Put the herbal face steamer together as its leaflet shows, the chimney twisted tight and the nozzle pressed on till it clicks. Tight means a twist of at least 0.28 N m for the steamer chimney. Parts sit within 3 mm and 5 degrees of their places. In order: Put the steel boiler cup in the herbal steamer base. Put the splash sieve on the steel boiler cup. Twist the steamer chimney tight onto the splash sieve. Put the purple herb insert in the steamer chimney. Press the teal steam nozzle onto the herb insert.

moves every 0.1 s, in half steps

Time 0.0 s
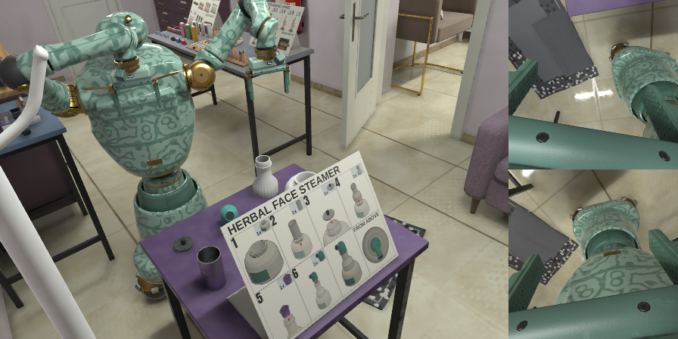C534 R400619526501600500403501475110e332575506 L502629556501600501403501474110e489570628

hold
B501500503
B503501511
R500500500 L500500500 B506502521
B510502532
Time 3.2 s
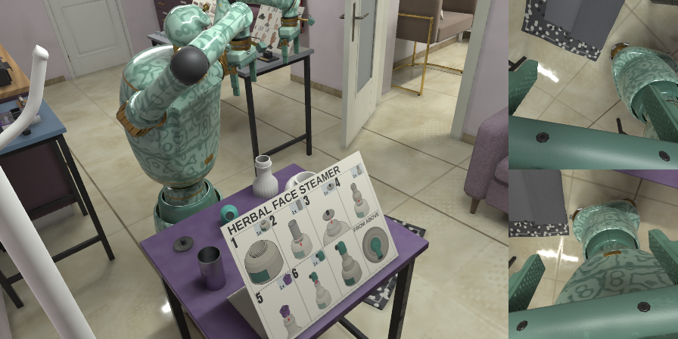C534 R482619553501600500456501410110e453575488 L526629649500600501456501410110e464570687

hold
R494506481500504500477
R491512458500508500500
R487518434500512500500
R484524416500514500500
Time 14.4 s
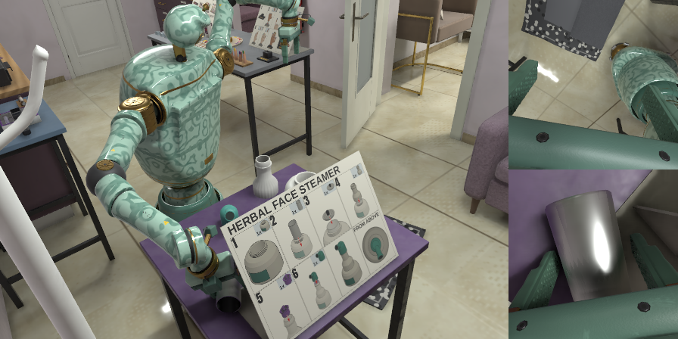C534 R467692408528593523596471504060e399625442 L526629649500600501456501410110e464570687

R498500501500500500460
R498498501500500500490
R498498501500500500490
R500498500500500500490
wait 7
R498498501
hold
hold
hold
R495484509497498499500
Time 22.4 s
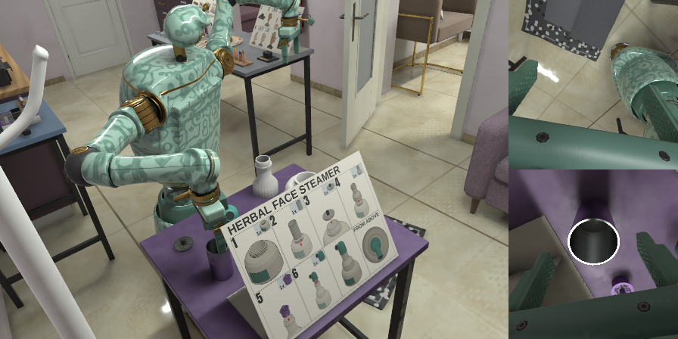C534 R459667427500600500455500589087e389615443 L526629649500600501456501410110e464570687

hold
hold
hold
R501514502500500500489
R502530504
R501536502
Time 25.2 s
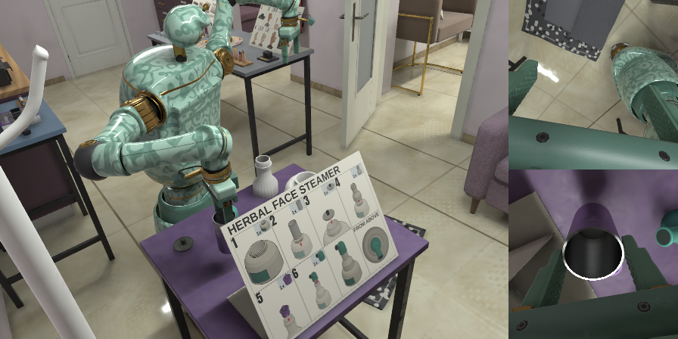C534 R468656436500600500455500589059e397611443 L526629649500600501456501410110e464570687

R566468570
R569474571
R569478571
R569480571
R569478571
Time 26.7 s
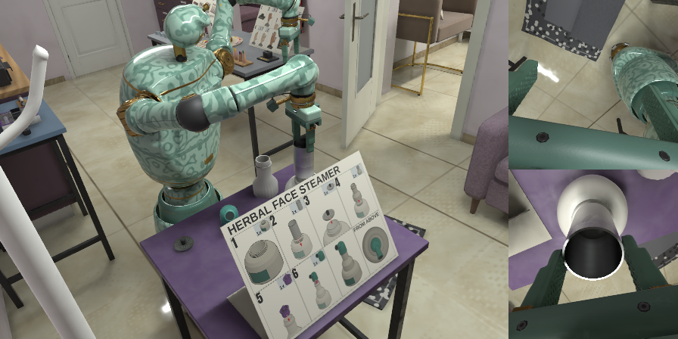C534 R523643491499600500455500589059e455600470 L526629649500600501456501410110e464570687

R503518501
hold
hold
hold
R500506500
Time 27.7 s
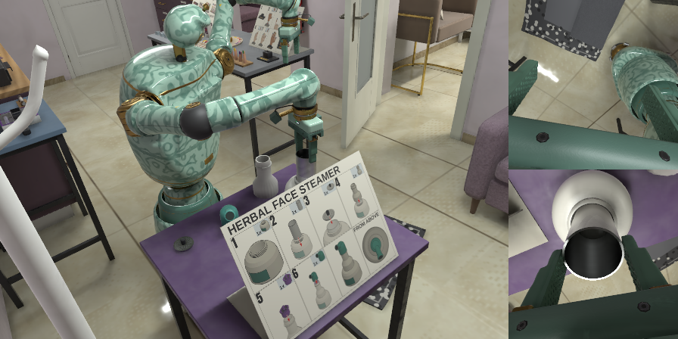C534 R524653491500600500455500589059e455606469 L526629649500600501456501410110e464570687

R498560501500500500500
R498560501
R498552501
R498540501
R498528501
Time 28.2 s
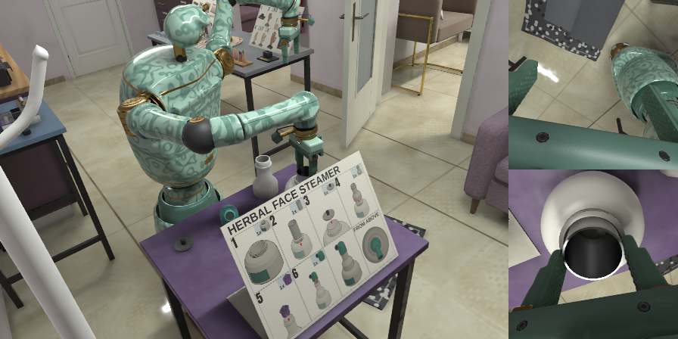C534 R524668491500600499455501589059e456614467 L526629649500600501456501410110e464570687

R498518501
hold
hold
hold
R500498500
hold
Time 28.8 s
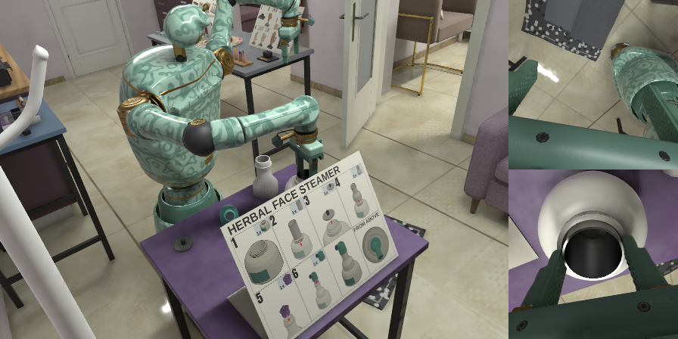C534 R524670490500600500455500589059e456615467 L526629649500600501456501410110e464570687

hold
hold
R498500501499500498517
hold
R500498500500500500500
hold
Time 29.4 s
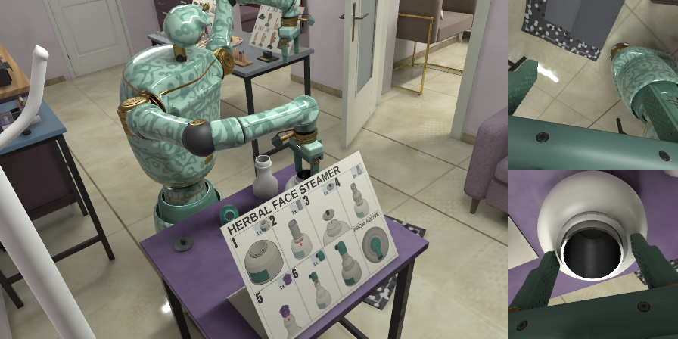C534 R524670491501600499455501589076e456615467 L526629649500600501456501410110e464570687

hold
R498480501
R491464499500500500466
R460462487
R427472472
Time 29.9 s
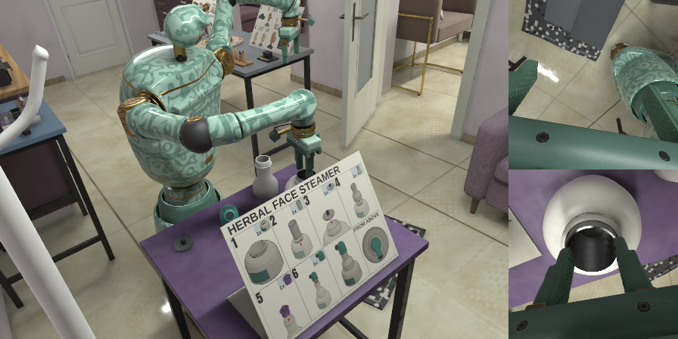C534 R520664490500600499455501589042e453612464 L526629649500600501456501410110e464570687

R407488465
R399502462
R397510461
R398512463
R396514463
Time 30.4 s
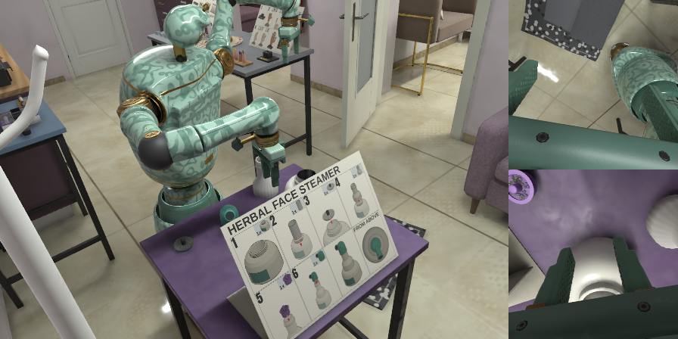C534 R494664480501600499455501589042e429613449 L526629649500600501456501410110e464570687

R395514462
R395514462
R398514463
R398514463
R395514462
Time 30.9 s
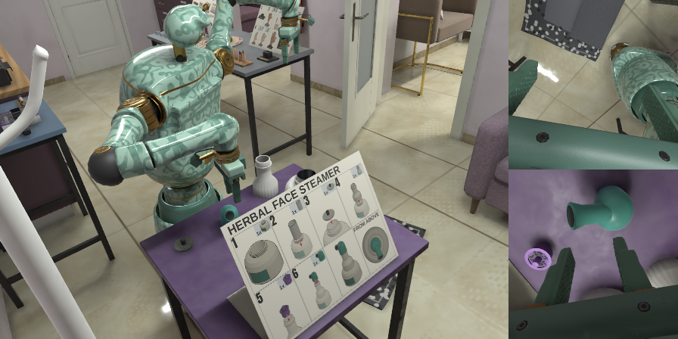C534 R467668470501600500455501589042e400616442 L526629649500600501456501410110e464570687

R395514462
R398516463
R399520462
R400528464
R411542470
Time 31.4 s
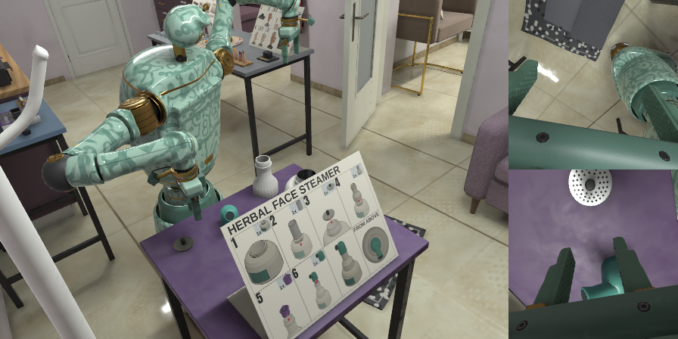C534 R440673460501600500455501589042e368621448 L526629649500600501456501410110e464570687

R428556474
R457554485
R482542494
R496524500
hold
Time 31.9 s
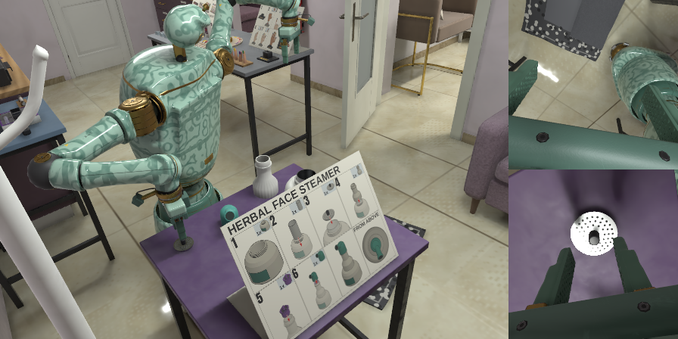C534 R429685456500600500455500589042e358623454 L526629649500600501456501410110e464570687

R500498500
hold
hold
R500500500
R500510500500500500488
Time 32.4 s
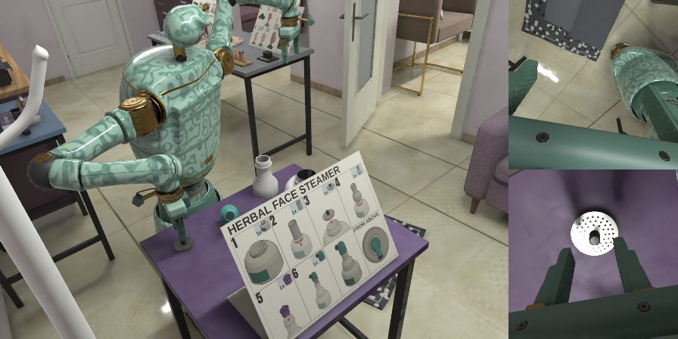C534 R429685456500600500455501589042e358623454 L526629649500600501456501410110e464570687

R498530501
R498542501
R498542501
R500530500
R500514500500500500500
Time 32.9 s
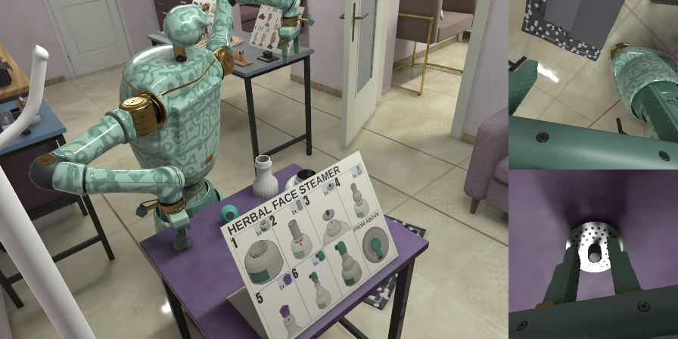C534 R429695456500600500455500589030e359623453 L526629649500600501456501410110e464570687

R501504502
hold
R498500501
R498500501500500500470
hold
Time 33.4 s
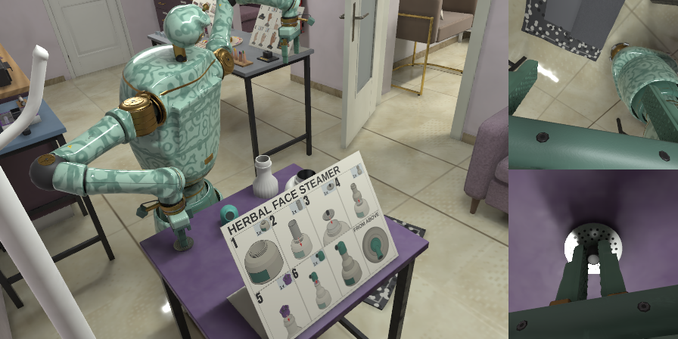C534 R429695456500600500455500589013e360623453 L526629649500600501456501410110e464570687

hold
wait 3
R500480500500496500500
R500458500500492500500
R508438503500482500500e496502500
R516426506500472500500e508502494
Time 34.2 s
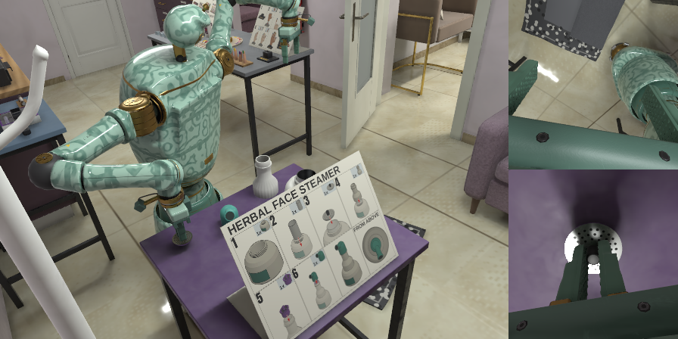C534 R430687456500600500449501586013e359623453 L526629649500600501456501410110e464570687

R531426511500466500500
R544432516501464502500
R561444522501462502500
R574456526502462499500
R587466531502464499500
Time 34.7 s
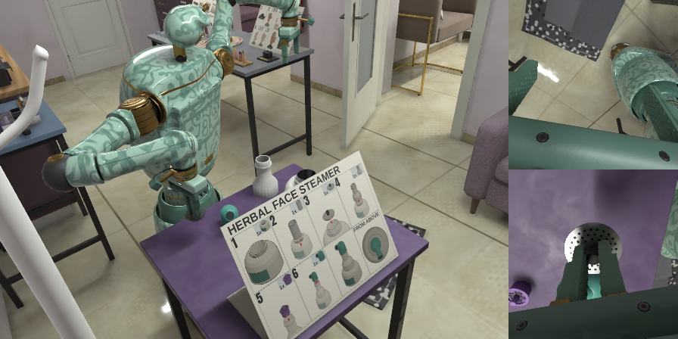C534 R444671461500600500423500564013e374620446 L526629649500600501456501410110e464570687

R592474533500466500500
R597480535499464498500e610476482
R597482535499464498500
R595482536501466497500
R597482535501466497500
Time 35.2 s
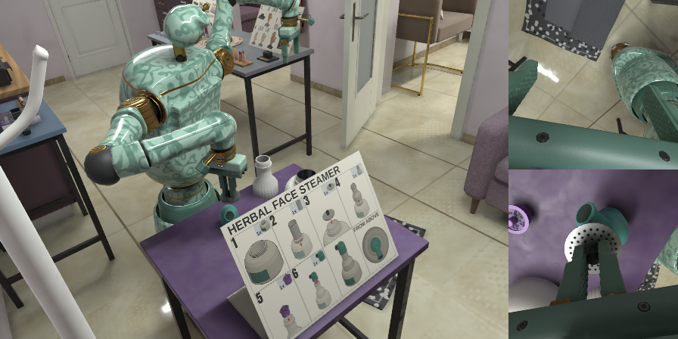C534 R469665470499600500406500535013e404615443 L526629649500600501456501410110e464570687

R597482535499464498500
R597482535499464498500
R596482533501466497500
R596482533501466497500
R599482534499468498500
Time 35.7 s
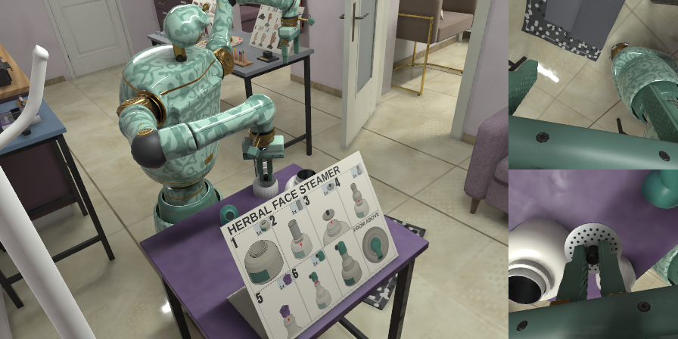C534 R496660480499600500400499503013e431610450 L526629649500600501456501410110e464570687

R596484533499470498500
R596488533499470498500
R591494531501468497500
R573504524501468497500
R547514515499470498500
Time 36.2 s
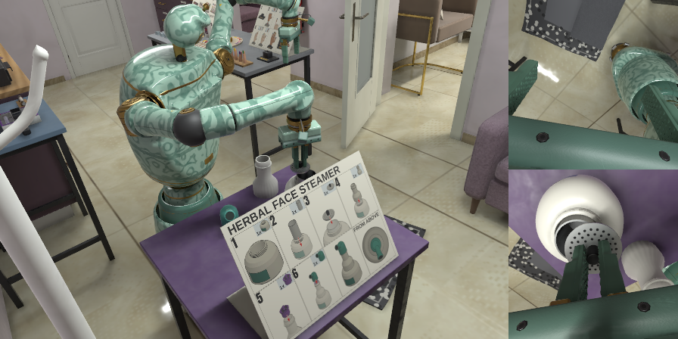C534 R520658489499600501404499473013e453606466 L526629649500600501456501410110e464570687

R524520505498478496500
R509522501499488498500
R501514497
hold
R498500501
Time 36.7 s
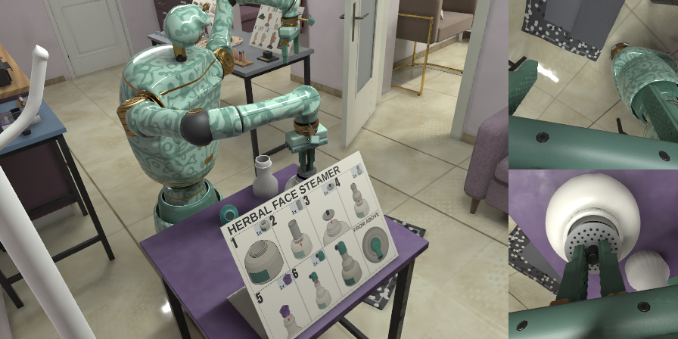C534 R524662489500600500407500463013e455608468 L526629649500600501456501410110e464570687

hold
hold
R499500503
R498502505
R496506506
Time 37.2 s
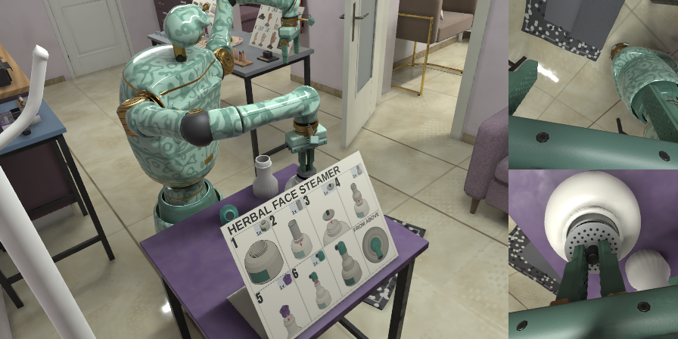C534 R524663490500600500407500463013e455609468 L526629649500600501456501410110e464570687

R497508503
R498510501
R500510500
R500510500
R500508500
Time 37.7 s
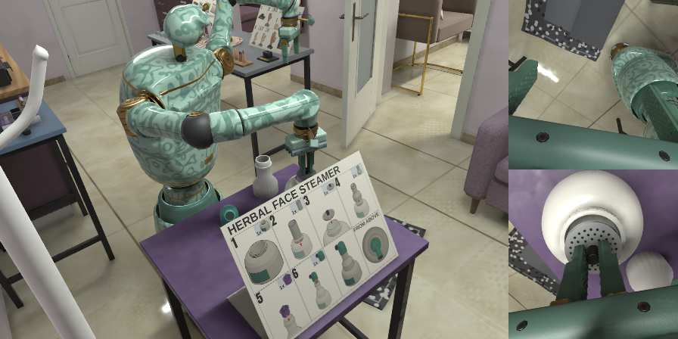C534 R524666490500600500407500463013e455610468 L526629649500600501456501410110e464570687

R498506501
hold
hold
hold
R498500501502500499517
hold
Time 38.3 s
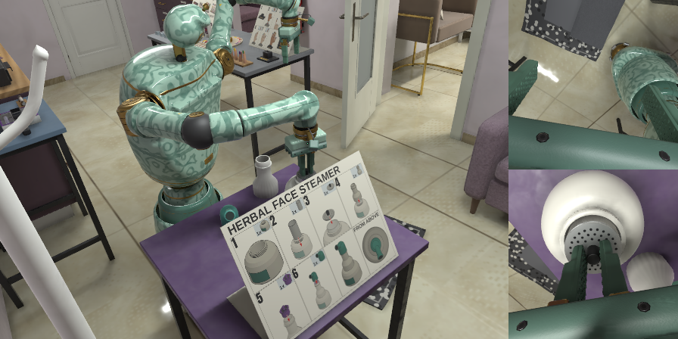C534 R524666491500600500407500463029e455611467 L526629649500600501456501410110e464570687

hold
hold
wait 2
R500480500
R494462502500498500540
R475452519498492501540
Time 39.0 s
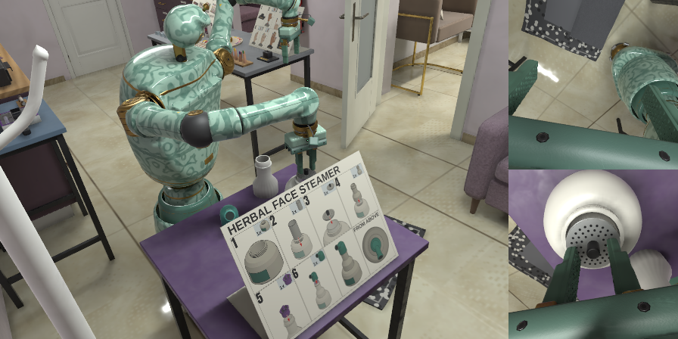C534 R523662491500600501407501463038e455608467 L526629649500600501456501410110e464570687

R452452535498488501536
R432464550500490500500
R422476557500492500500
R419486560501492502500
R418492563501492502500e480502483
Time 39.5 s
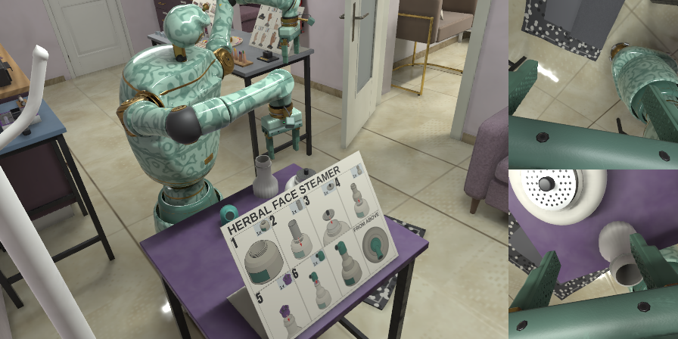C534 R508654502501600499411501455074e447603462 L526629649500600501456501410110e464570687

R423502558501490502500e488510488
R430512551501490502500
R453522533501492502500
R478528516501494502500
R493522505
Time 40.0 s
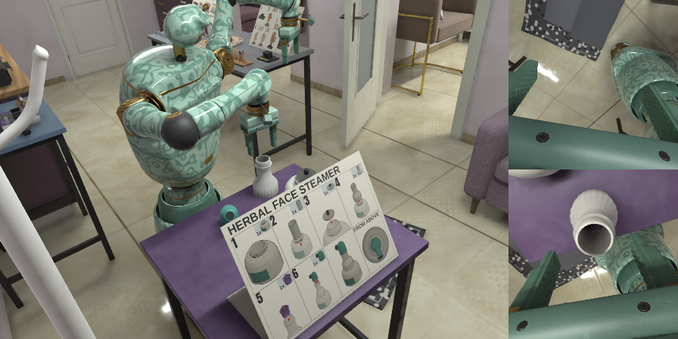C534 R492658515500600500415500448074e446606460 L526629649500600501456501410110e464570687

hold
hold
R498498501
R498500501
R498510501
R496522502500500500488
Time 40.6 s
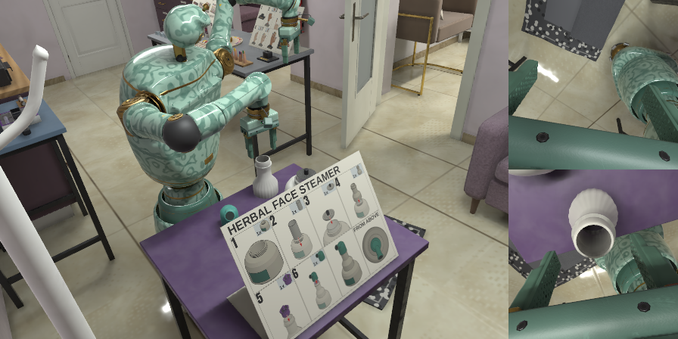C534 R491660515500600500415500447074e446607459 L526629649500600501456501410110e464570687

R496532502
R498538501
R500532500
R500522500
R498512501
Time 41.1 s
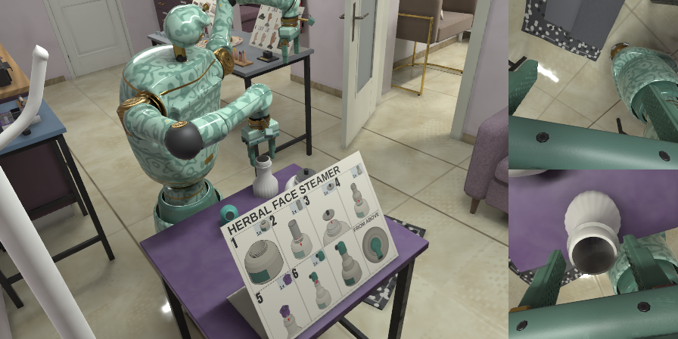C534 R491668515500600500415500447062e446612459 L526629649500600501456501410110e464570687

R498506501
hold
hold
R500498500500500500460
R500500500500500500460
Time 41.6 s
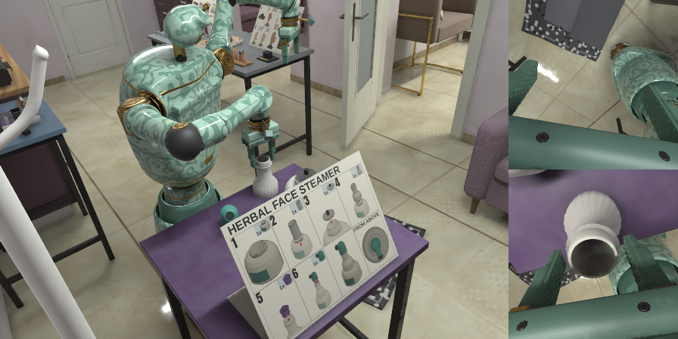C534 R491669515500600500415500447050e446613459 L526629649500600501456501410110e464570687

R498500501500500500460
R498500501500500500490
R500500500500500500490
R500500500500500500490
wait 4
R498480501
R497458499500498500500
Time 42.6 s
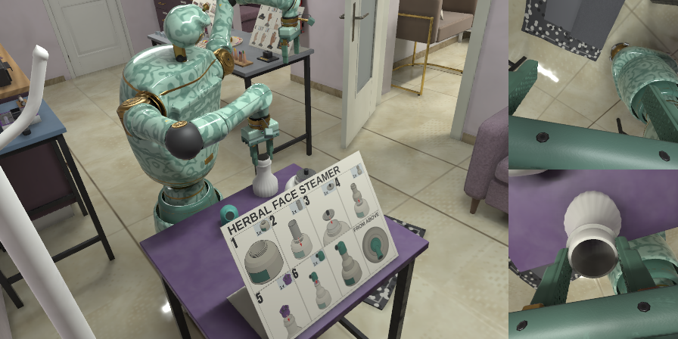C534 R491666515500600500415500447046e446612459 L526629649500600501456501410110e464570687

R497430499500496500500
R500410500500496500500
R502400499500496500500
R504398498500496500500
R515400489500494500500
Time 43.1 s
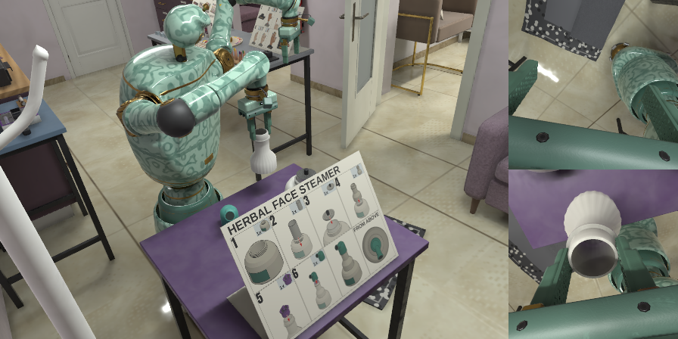C534 R492641514500600500417500444046e444597461 L526629649500600501456501410110e464570687

R528408479500494500500
R548424465500494500500
R564446451499494498500
R576470442499494498500
R581490440499494498500
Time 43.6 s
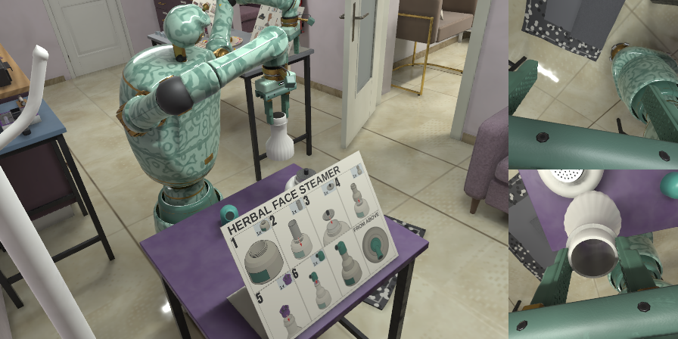C534 R508626502500600501421500439046e445586468 L526629649500600501456501410110e464570687

R583508439499494498500
R579524441497494499500
R559542456497496499500
R536552472499496498500
R515550485e510536487
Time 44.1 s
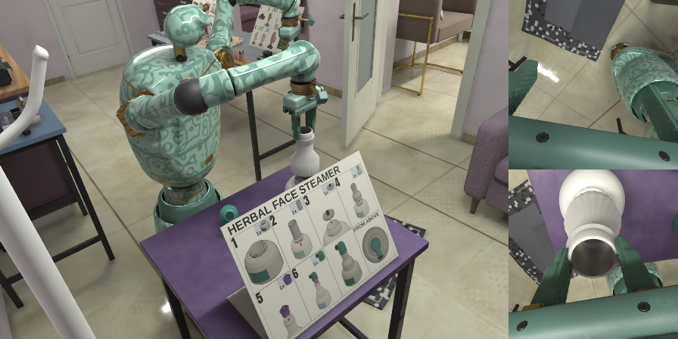C534 R523635491500600501424500435046e454590474 L526629649500600501456501410110e464570687

R504542494e503532486
R500524500
hold
hold
hold
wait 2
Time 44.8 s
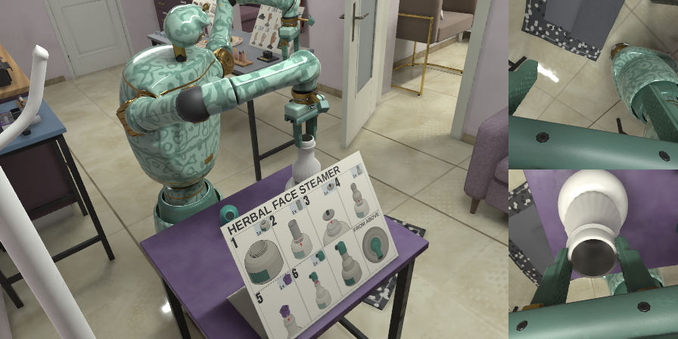C534 R524640490500600500424500435046e455595473 L526629649500600501456501410110e464570687

R498500501
R500506500
R502508499
R500508500
R498510501
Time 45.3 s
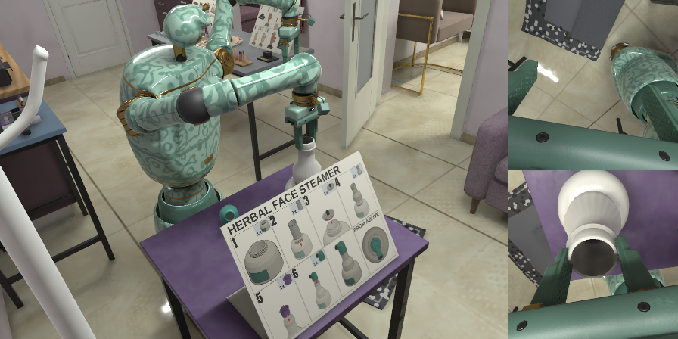C534 R524641490500600500424500435046e455595472 L526629649500600501456501410110e464570687

R497510499
R500510500
R500510500
R498506501
hold
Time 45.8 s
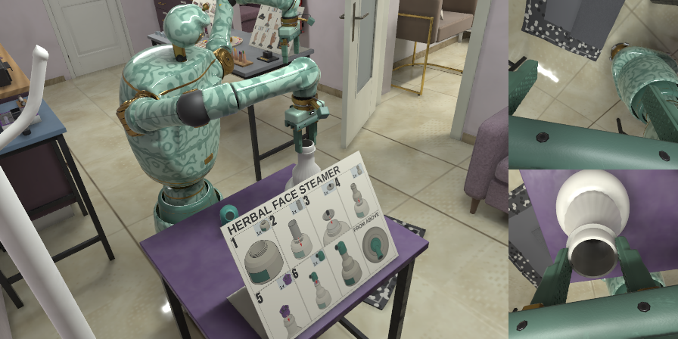C534 R524644490500600500424500435046e455597471 L526629649500600501456501410110e464570687

hold
R500502500500504500500
R500500500500526500500
R500502500500554500500
R500502500500580500500
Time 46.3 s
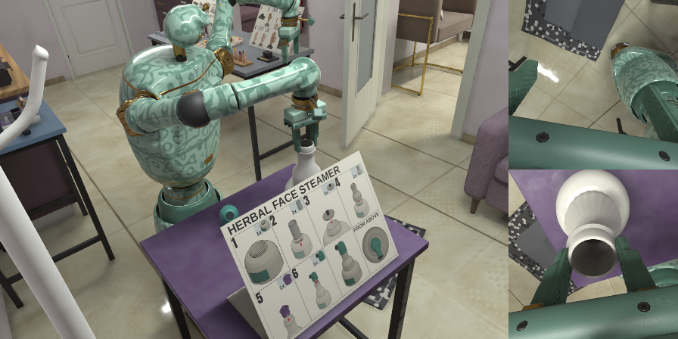C534 R524644490500600500409500459046e455597471 L526629649500600501456501410110e464570687

R500500500498596501500
R500500500498602501500
R500502500498600501500
R500502500498602501500
R498502501498602501500
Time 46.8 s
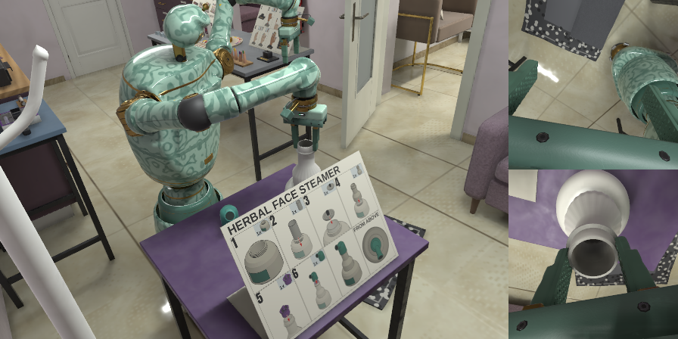C534 R524644490501600500414500550046e455599471 L526629649500600501456501410110e464570687

R498500501500602500500
R498500501500604500500
R498502501500604500500
R500500500500602500500
R500500500500602500500
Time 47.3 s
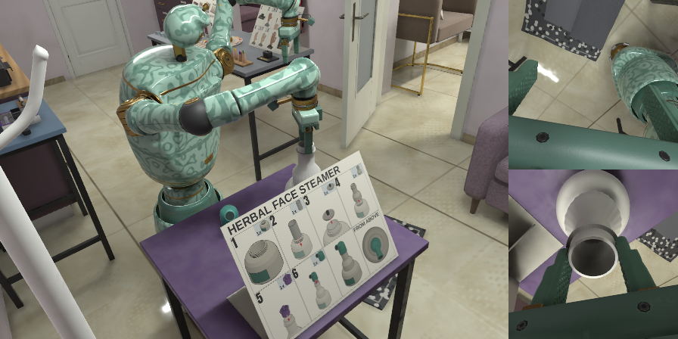C534 R524644490501600500493500600046e455602470 L526629649500600501456501410110e464570687

R498500501498602501500
R498500501498602501500
R498502501498602501500
R498502501498602501500
R498500501500602500500
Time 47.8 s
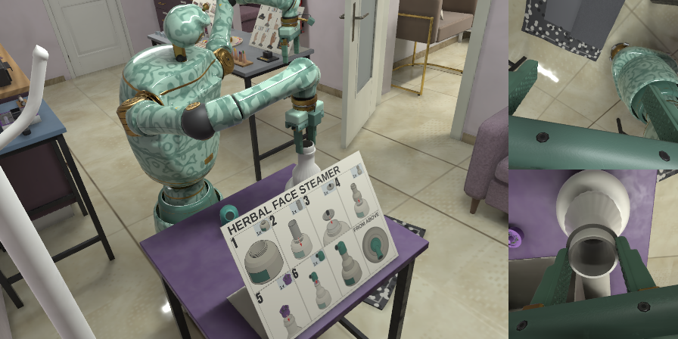C534 R524644490501600500578500563046e456605470 L526629649500600501456501410110e464570687

R498500501501602502500
R498502501501602502500
R498500501500602500500
R498502501501602502500
R498502501501604502500
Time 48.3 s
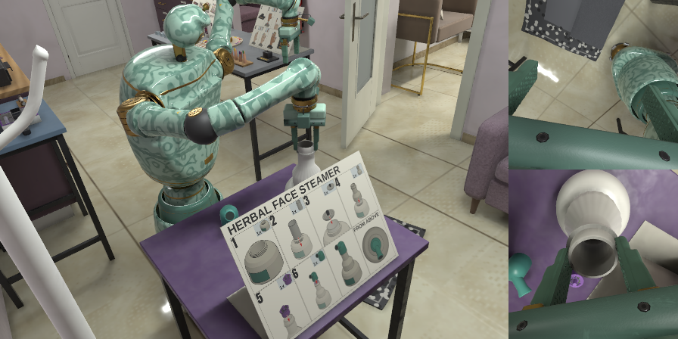C534 R524644490501600499596499472046e457609470 L526629649500600501456501410110e464570687

R498502501500602500500
R498500501500602500500
R498500501500600500500
R498500501500590500500
R498500501500578500500
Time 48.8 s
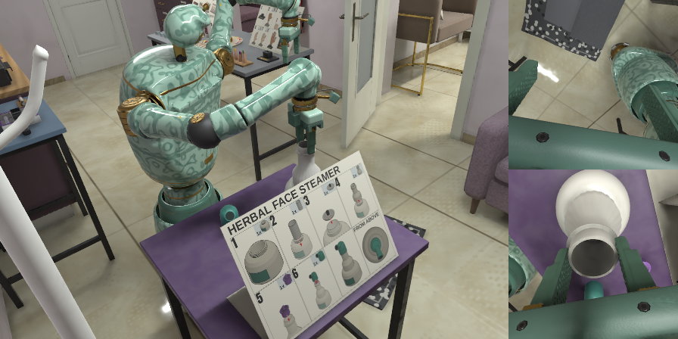C534 R524645490500600499537499407046e458612470 L526629649500600501456501410110e464570687

R498500501500556500500
R498502501500534500515
R498502501500518500500
hold
R500496500
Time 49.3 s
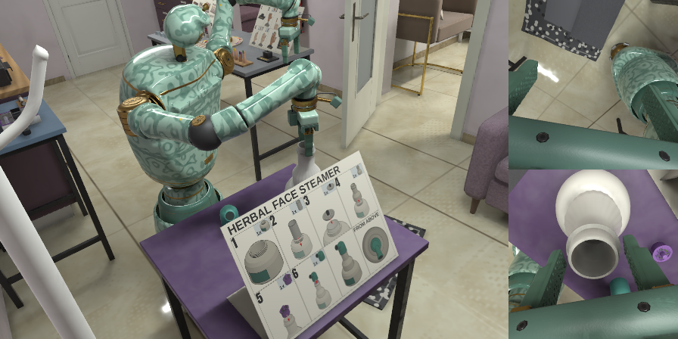C534 R523645490500600499514499401061e459614471 L526629649500600501456501410110e464570687

R500494500500494500500
R500494500500472500500
R498496501500446500500
R498498501500420500500
R500498500500402500500
